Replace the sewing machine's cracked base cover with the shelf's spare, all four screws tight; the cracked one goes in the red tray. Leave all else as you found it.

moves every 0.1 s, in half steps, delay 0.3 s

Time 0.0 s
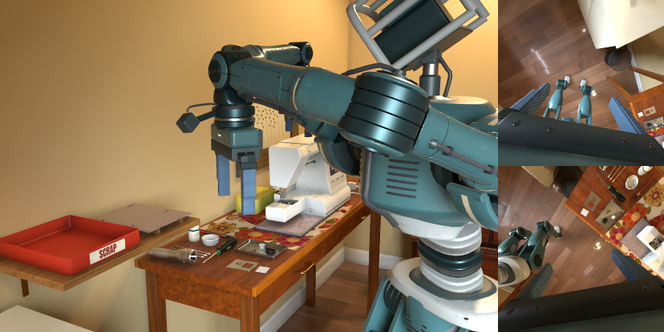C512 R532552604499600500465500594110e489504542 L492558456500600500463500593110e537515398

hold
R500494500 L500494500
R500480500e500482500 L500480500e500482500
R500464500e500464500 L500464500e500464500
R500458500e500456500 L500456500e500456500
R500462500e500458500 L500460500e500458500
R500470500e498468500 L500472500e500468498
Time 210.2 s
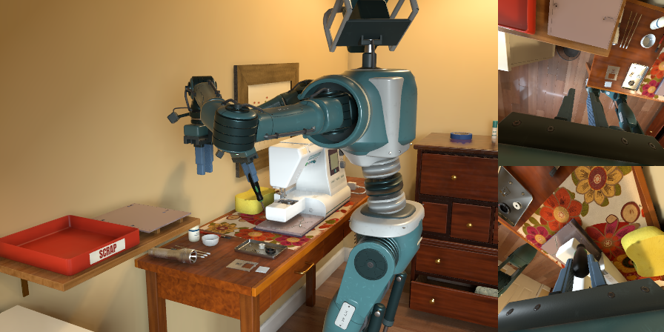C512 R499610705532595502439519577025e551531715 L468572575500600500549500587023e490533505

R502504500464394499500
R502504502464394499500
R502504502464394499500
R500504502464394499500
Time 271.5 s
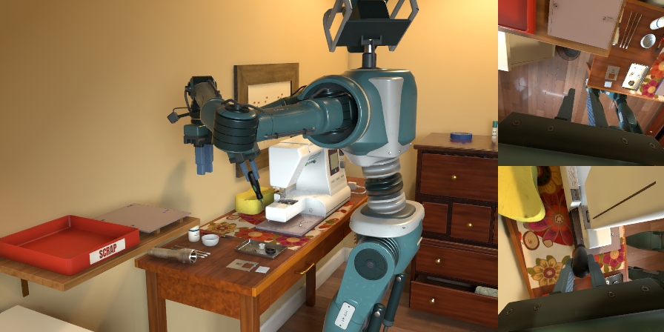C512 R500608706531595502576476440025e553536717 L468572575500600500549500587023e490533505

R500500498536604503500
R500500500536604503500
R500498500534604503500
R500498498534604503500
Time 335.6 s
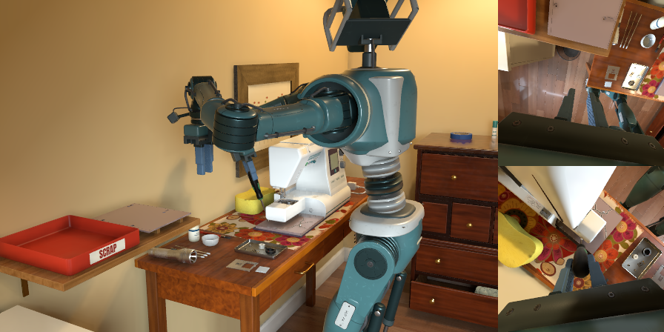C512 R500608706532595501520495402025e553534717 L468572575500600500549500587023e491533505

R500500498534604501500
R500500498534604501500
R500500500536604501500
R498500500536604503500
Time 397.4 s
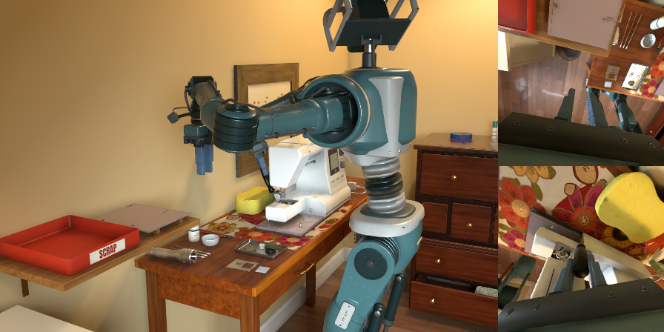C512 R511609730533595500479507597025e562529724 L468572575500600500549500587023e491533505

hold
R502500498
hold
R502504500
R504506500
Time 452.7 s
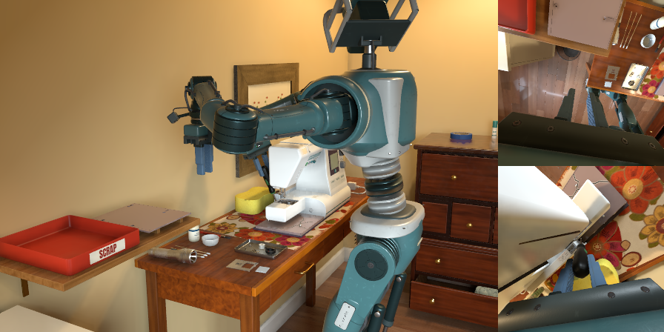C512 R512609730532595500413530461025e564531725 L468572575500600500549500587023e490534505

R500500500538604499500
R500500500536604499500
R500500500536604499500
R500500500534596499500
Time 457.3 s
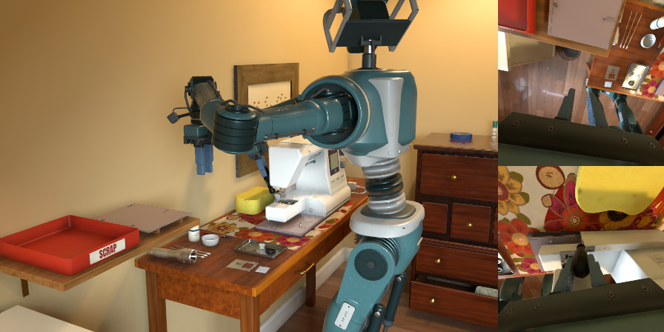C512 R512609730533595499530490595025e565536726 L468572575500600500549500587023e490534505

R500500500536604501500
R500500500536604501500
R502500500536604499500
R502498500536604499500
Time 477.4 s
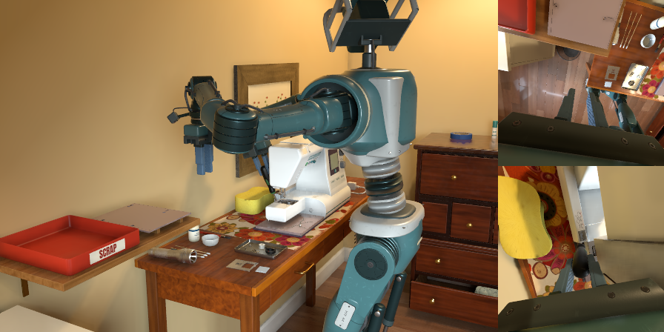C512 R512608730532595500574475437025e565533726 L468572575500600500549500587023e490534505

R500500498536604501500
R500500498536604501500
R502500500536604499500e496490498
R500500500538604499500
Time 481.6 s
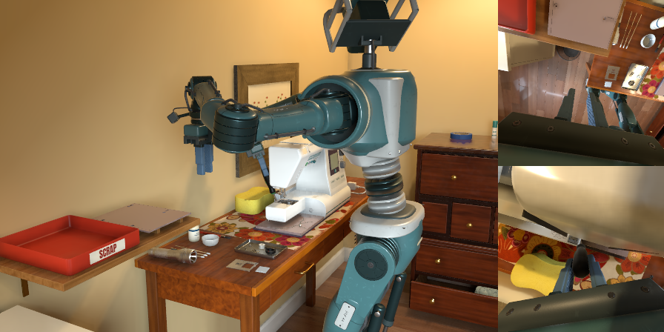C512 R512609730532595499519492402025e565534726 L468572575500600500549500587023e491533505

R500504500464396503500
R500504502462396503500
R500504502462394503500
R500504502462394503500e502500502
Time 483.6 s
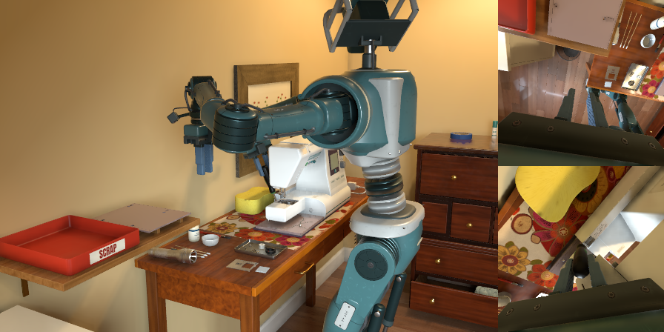C512 R512609730531595498592470525025e566535726 L468572575500600500549500587023e490533505

R500498500536604497500
R500500500536604497500
R500500500536604499500
R502500500536602499500
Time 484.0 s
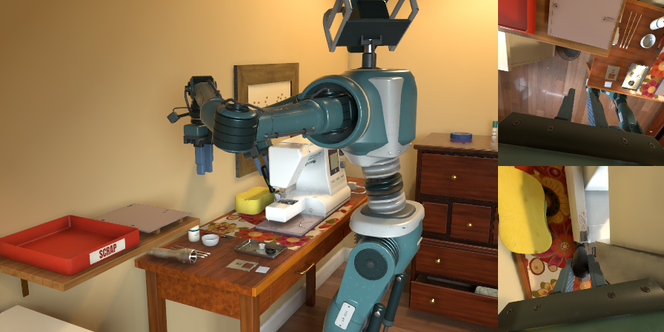C512 R512609730531595499580473446025e566534726 L468572575500600500549500587023e491533505

R502498500536604499500
R500498500536604499500e498490500
R500500500536604497500
R500500498536604497500
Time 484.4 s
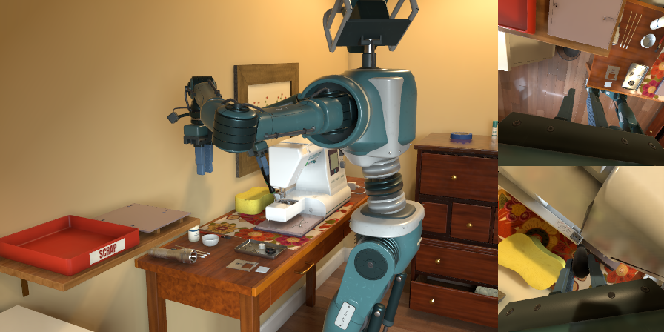C512 R512609730531595499525490404025e566533726 L468572575500600500549500587023e491533505

R500500500536604497500
R500500500536602499500
R500500500536604499500e496486496
R500498500536604497500
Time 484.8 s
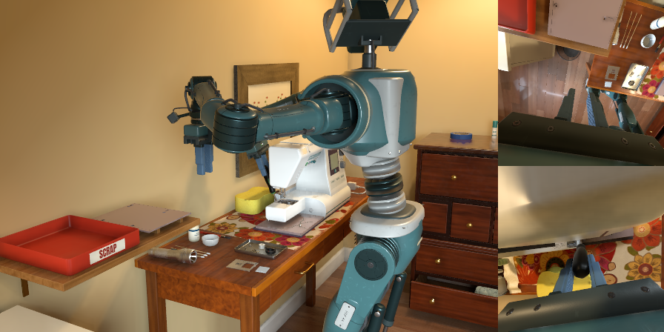C512 R512609730532595498441518421025e565532726 L468572575500600500549500587023e491533505

R500498500536604497500
R500500500536604497500
R500500500536604499500
R500500500536604499500
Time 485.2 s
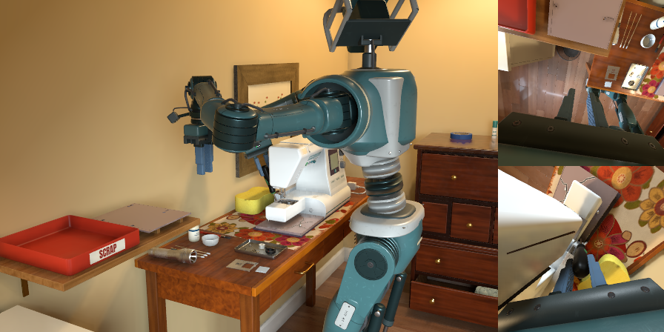C512 R512609730532595498405531491025e564530725 L468572575500600500549500587023e491533505

R500500500536604497500
R500500502536604497500
R500498502534596497500
R500498502522560498500
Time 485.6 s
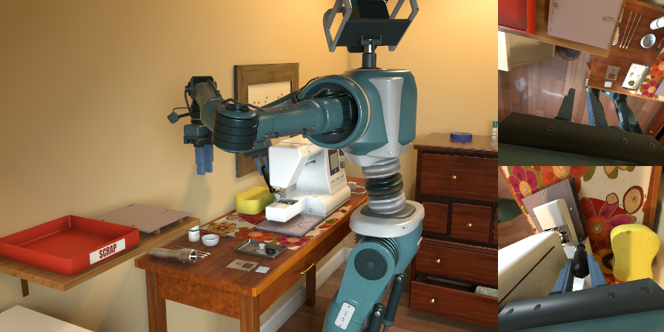C512 R512609730531595498431524568025e564529725 L468572575500600500549500587023e491533505

hold
R502500500502502500500
hold
hold
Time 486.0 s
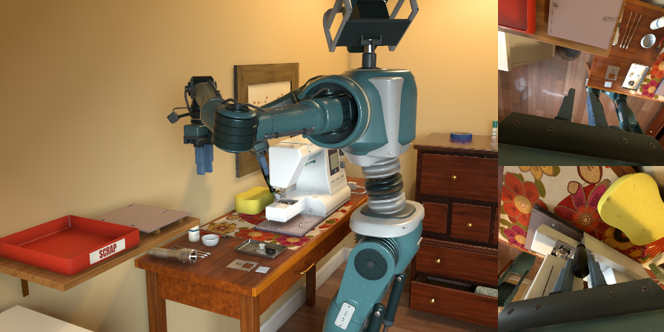C512 R512609730532595498479509597025e563528725 L468572575500600500549500587023e491533505

hold
hold
hold
hold
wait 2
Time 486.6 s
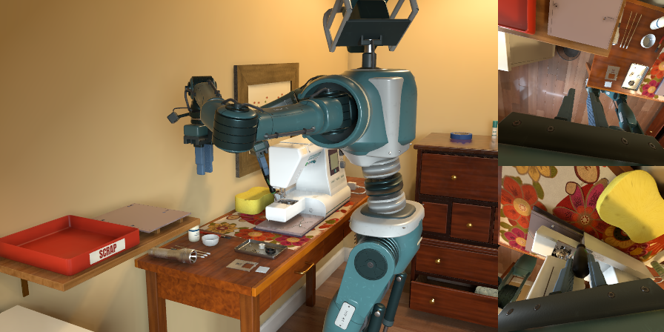C512 R512609730531595498479509597025e564528725 L468572575500600500549500587023e491533505

R502500502
R502504502
R504508502
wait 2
R502506502
R500506500498494498500
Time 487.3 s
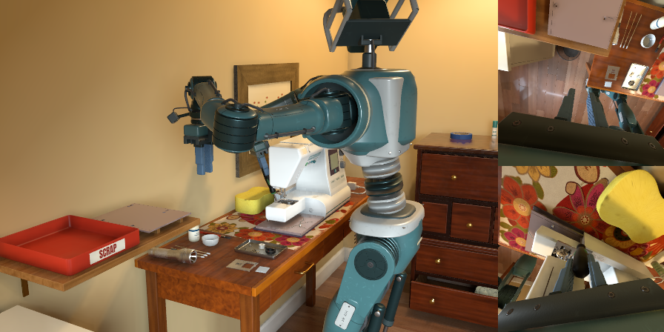C512 R512609730531595498479509597025e564528725 L468572575500600500549500587023e491533505

R500506500486456499500
R500506500472418501500
R502504500466400501500e500502500
R502504500464396503500
R502504500464394501500
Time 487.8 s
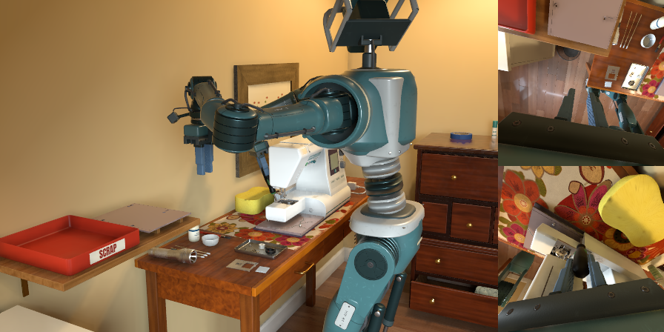C512 R512609730532595498458516589025e563529725 L468572575500600500549500587023e491533505

R502504502464394501500
R502504502462396501500
R502504502462396501500
R502504502464396501500
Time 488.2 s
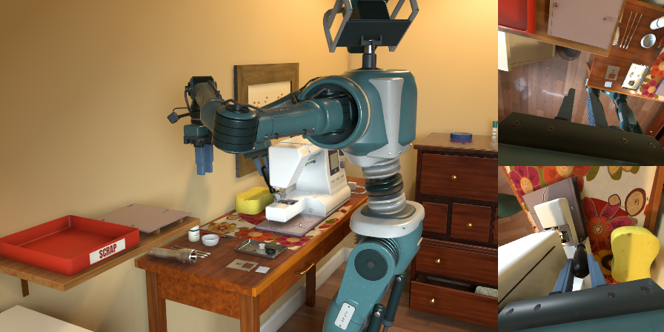C512 R512609730532595499409531528025e564530725 L468572575500600500549500587023e490533505

R502504502464396503500
R502504502462396503500
R502504502462394501500
R502504502464394501500e504504502
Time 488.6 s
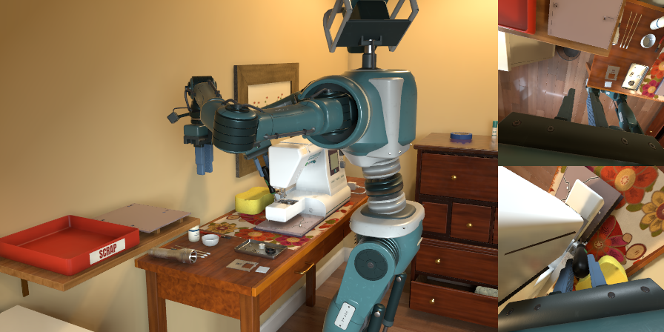C512 R512609730532595499414529458025e564531725 L468572575500600500549500587023e491533505

R502504502464396501500
R500504502464396501500
R500504502464396501500
R500504502464394501500
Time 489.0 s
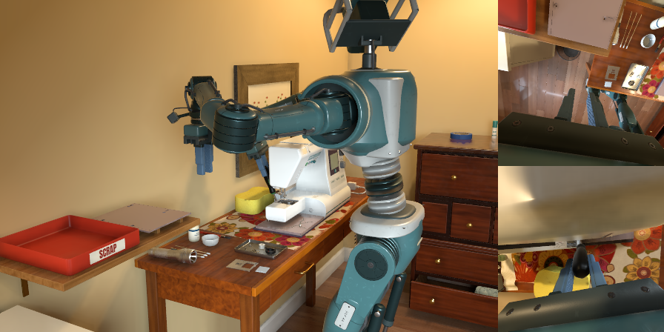C512 R512609730532595499481505402025e565533726 L468572575500600500549500587023e490533505

R502504502464394503500
R502504502464396501500e500500500
R500504502464396501500 Le500504502
R500504502464396501500
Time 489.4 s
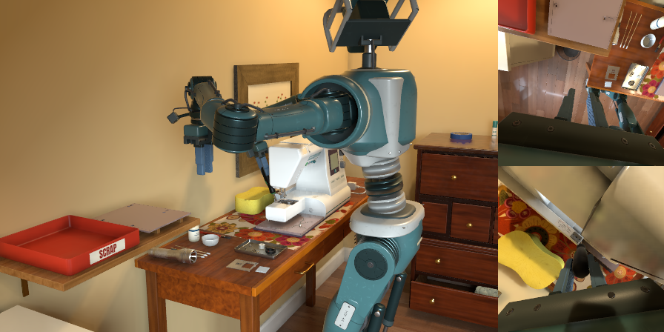C512 R512609730532595499556480420025e566534726 L468572575500600500549500587023e491533505

R500504502464396501500
R500504502464396501500
R500504500464396501500
R500504500464396501500
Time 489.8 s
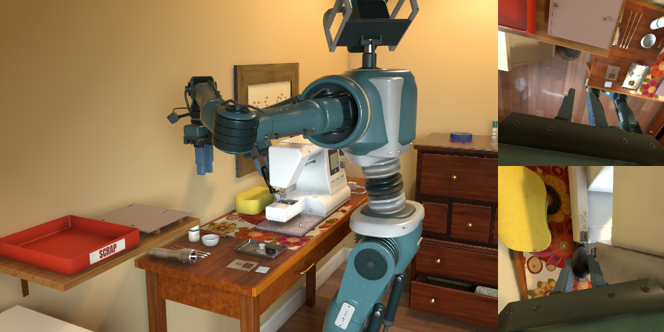C512 R512609730532595499592468479025e566535726 L468572575500600500549500587023e490534505

R500504500464396503500
R500504500464396503500e504500502
R500504500466402503500
R500500502478438502500
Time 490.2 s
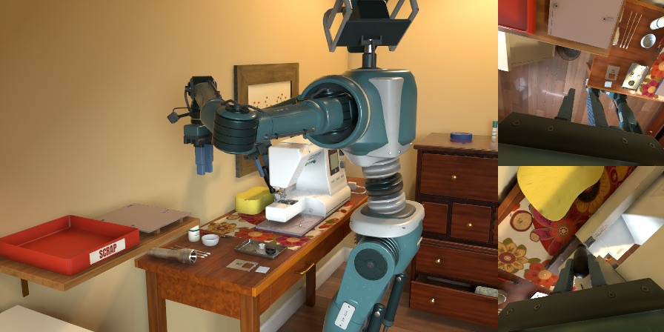C512 R512609730532595499578474558025e566536726 L468572575500600500549500587023e490534505

R500496502494486501500
R500496502514540499500
R500496500530582499500
R500498500536600499500
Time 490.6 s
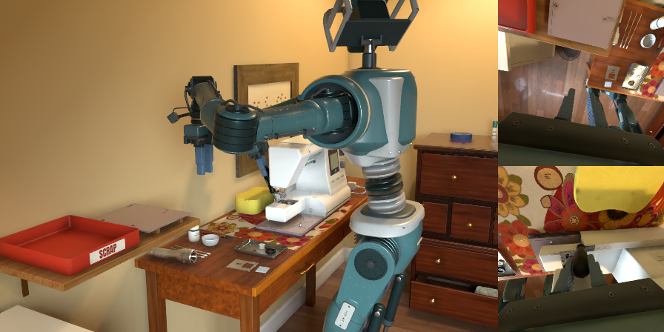C512 R512609730532595499525493596025e566536726 L468572575500600500549500587023e490534505

R500498502536604499500e500492500
R500498502536604497500
R502498500536604497500
R502500500536604497500
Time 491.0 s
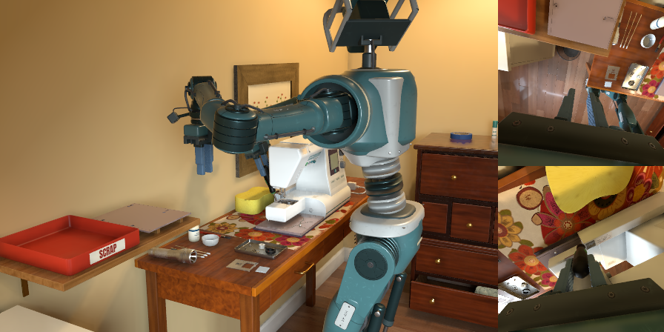C512 R512609730531595499575476562025e566535726 L468572575500600500549500587023e490534505

R502500500536604499500
R500500500536602499500e500492500
R500498500536604499500
R500498500536604497500
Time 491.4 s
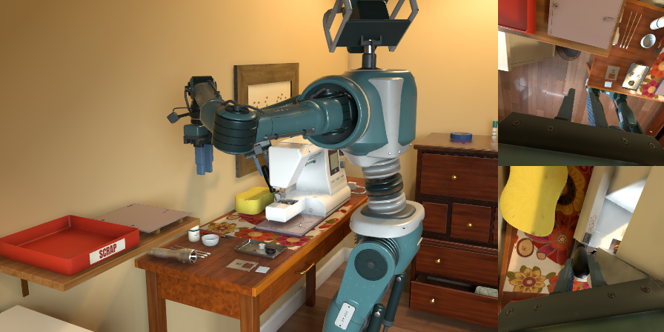C512 R512609730532595498594468484025e566535726 L468572575500600500549500587023e490534505

R502500500536604497500
R500500500536604499500e498488500
R500500500536604499500
R500498498538604497500
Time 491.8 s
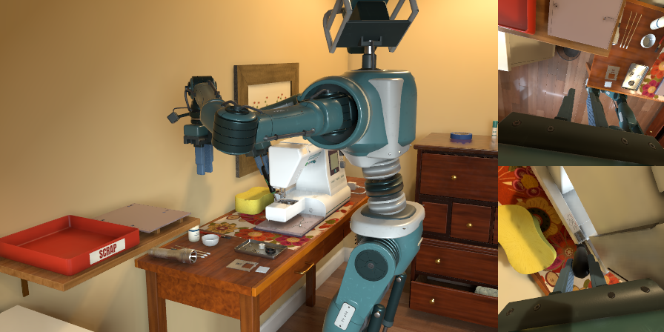C512 R512608730532595498552481417025e566534726 L468572575500600500549500587023e490534505

R500500498538604497500
R500500500536602499500
R502500500536602499500
R502500500536604497500
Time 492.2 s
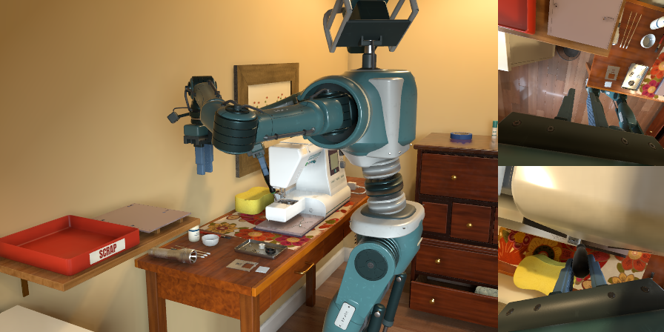C512 R512608730532595498476506403025e565532726 L468572575500600500549500587023e490534505

R500500500536604497500
R500498500536604497500e496490496
R500498500538604497500
R500500502538604497500
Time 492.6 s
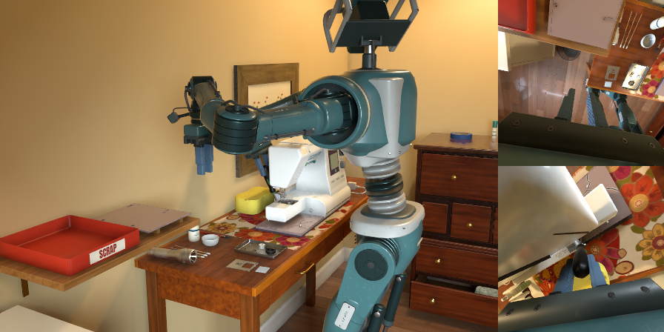C512 R512609730531595498416527452025e565531726 L468572575500600500549500587023e490534505

R500500502536604499500
R500500502536604499500
R502500502536602497500e496490496
R502500502536602497500
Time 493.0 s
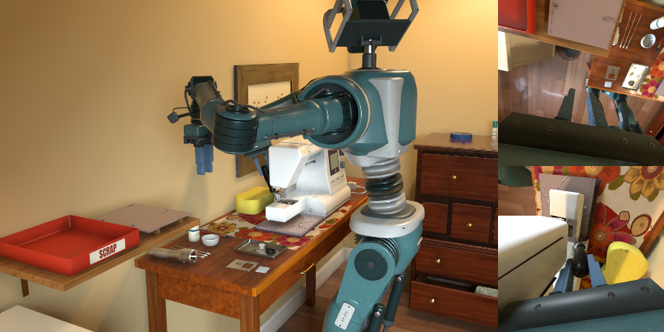C512 R512609730532595498410530533025e565530725 L468572575500600500549500587023e490534505

R500500502536596497500
R502504502524560498500
R504506502508522497500
R504506502502504498500
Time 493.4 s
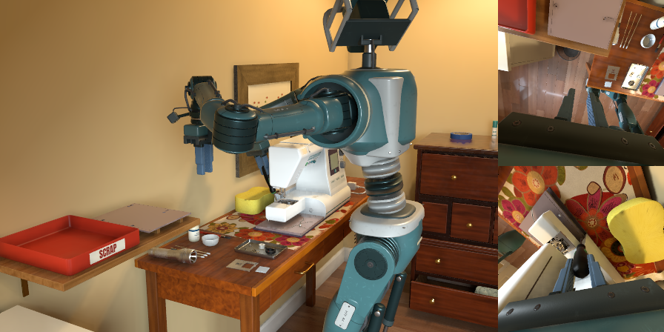C512 R512609730531595498461515591025e564528725 L468572575500600500549500587023e490533505

hold
hold
R502504500
R500506500498490498500
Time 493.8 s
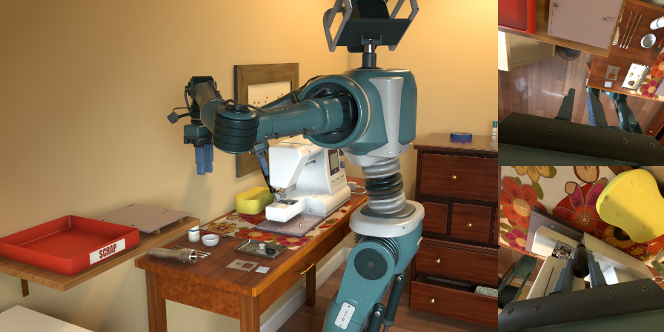C512 R512609730531595498480509598025e564528725 L468572575500600500549500587023e490533505

R500506500486454499500
R502504500472416501500
R502504502466398501500
R502504502464394501500
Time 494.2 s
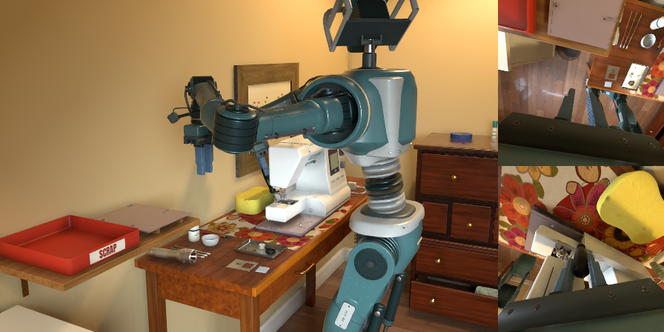C512 R512609730532595499473511596025e563528725 L468572575500600500549500587023e490533505

R502504500464394501500e502506502
R502504502464394501500
R502504502462394501500
R502504502462394501500
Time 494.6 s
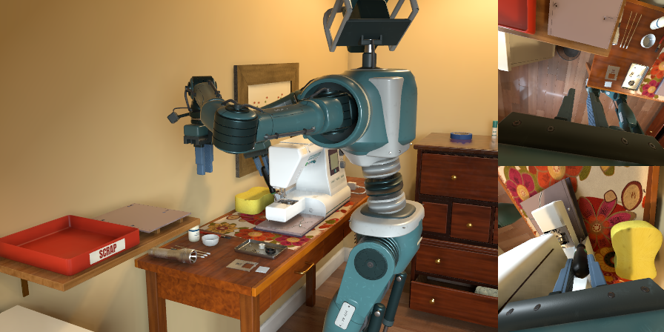C512 R512609730532595499413530538025e564530725 L468572575500600500549500587023e490534505

R502504502464394501500
R502504502464394501500
R502504502462394501500e504502502
R502504502464396501500
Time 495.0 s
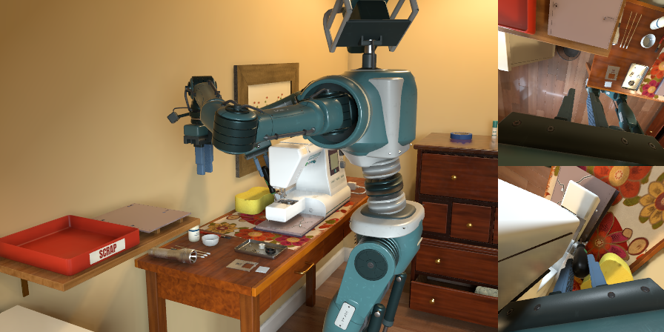C512 R512609730532595499410530467025e564531725 L468572575500600500549500587023e490534505

R502504502464396501500
R502504502464394501500
R500504502464394501500
R500504502464396501500
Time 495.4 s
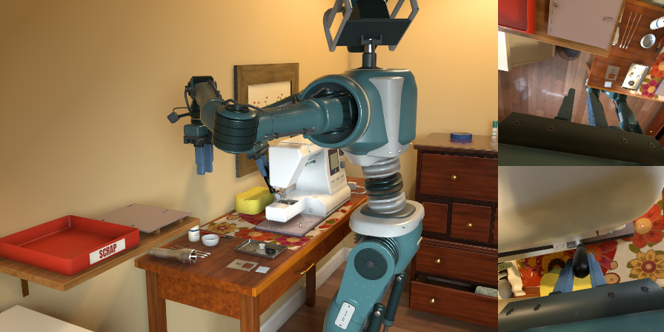C512 R512609730532595499462512408025e565532726 L468572575500600500549500587023e490533505

R500504502464396501500
R502504502464394501500
R502504500464394501500
R500504500464396501500
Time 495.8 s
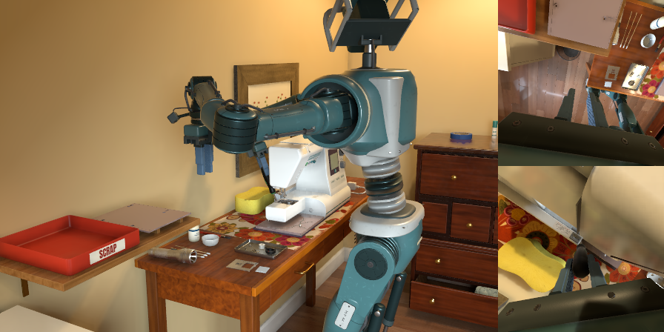C512 R512609730532595499547483413025e565534726 L468572575500600500549500587023e490533505

R500504502464396501500e502498500
R500504502464396501500
R500504500464396501500
R500504500464394501500
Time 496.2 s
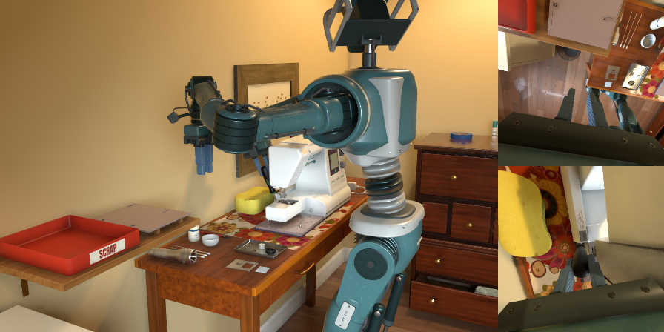C512 R512609730532595499592468479025e566535726 L468572575500600500549500587023e490534505

R500504500464394501500
R500504500464396501500
R500504500464396501500
R500504500466402501500
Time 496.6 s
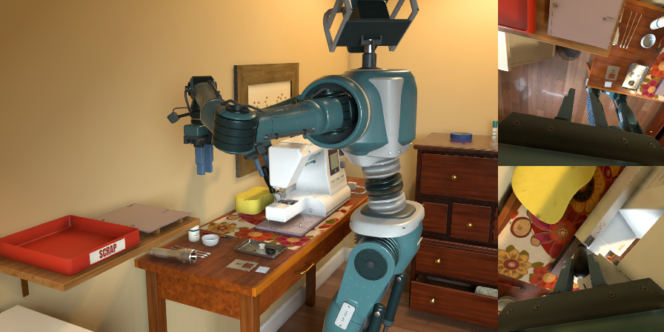C512 R512609730532595499577474558025e566536726 L468572575500600500549500587023e490534505

R500500500478440502500
R500496502494486501500
R500494500514540501500
R500496500530582499500e500490500
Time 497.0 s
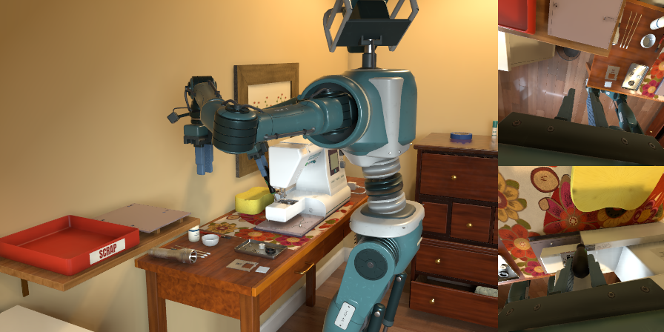C512 R512609730532595499528492596025e566536726 L468572575500600500549500587023e490534505

R500498500536600499500
R500498502536604499500
R502500502534604499500
R502500500534604499500
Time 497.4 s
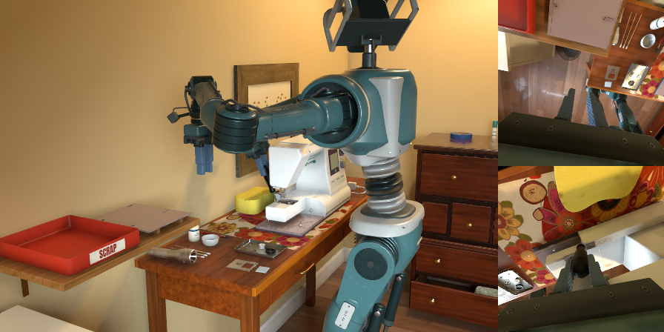C512 R512609730532595499568478570025e566535726 L468572575500600500549500587023e490533505

R502500500536604497500
R500498500536604497500e498490498
R500498500536604499500
R500498500536604499500
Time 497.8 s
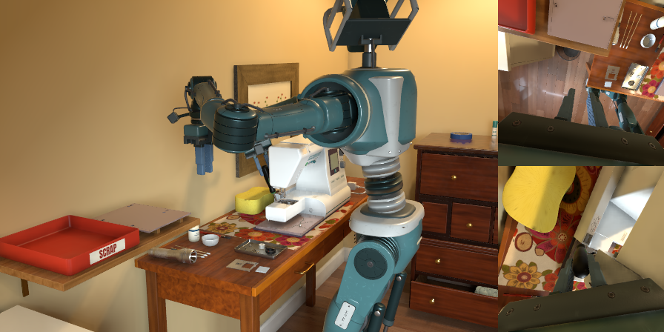C512 R512609730531595498595469505025e567535726 L468572575500600500549500587023e491533505

R502500500536604499500
R502500500536604499500
R500500500536604499500
R500500500536604497500e494488499
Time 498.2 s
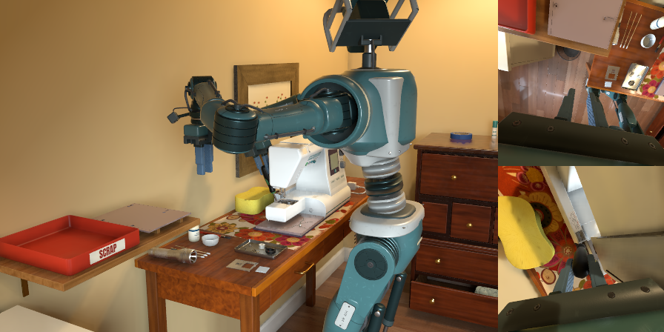C512 R512608730531595498560479423025e566534726 L468572575500600500549500587023e490534505

R500500500536604497500
R500498500536602497500
R500498498536602497500
R500500500538604499500
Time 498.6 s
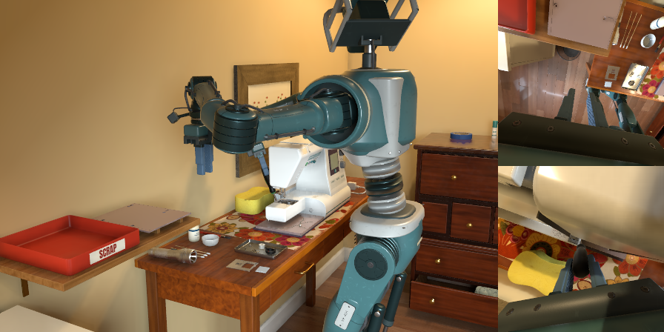C512 R512609730531595498486503401025e566532726 L468572575500600500549500587023e490534505

R500500500538604499500
R500500500536604497500
R502500500536604497500
R500500500536604497500e498490496
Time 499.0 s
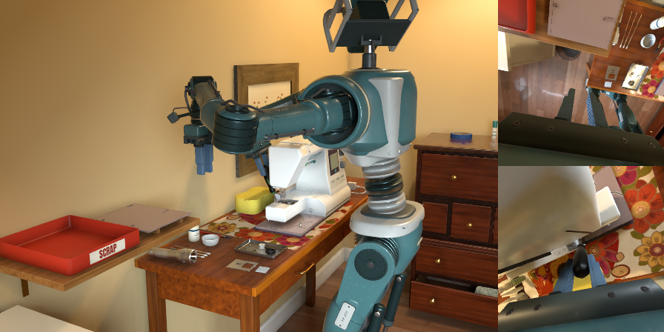C512 R512609730531595499427523435025e565531726 L468572575500600500549500587023e490534505

R500498502536604499500
R500498500536604497500
R500500500536604497500
R500500502538604497500
